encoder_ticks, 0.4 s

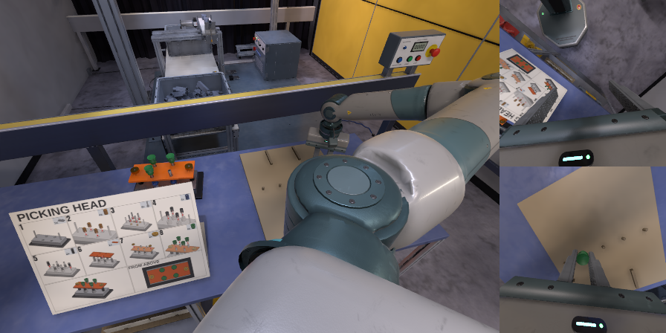R joints 86 123 -112 106 -96 65 -115, 145 -734 104, -1 0 -100, 99 15 -1, 27. L joints 85 35 -63 119 -82 113 -95, 498 154 366, 0 0 -100, 0 100 0, 128. Torso joints 814. Base. Head -62 45. Camera 91 -75 722, 33 -63 -70, -89 -46 0
3027,3447,768,3253,960,2784,744,27,3012,2444,1332,3407,1119,3334,970,128,814,0,0,2048,1338,2555

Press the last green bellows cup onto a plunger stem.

3026,3441,770,3260,959,2785,746,0,3012,2445,1332,3406,1119,3334,969,128,814,0,0,2048,1339,2556
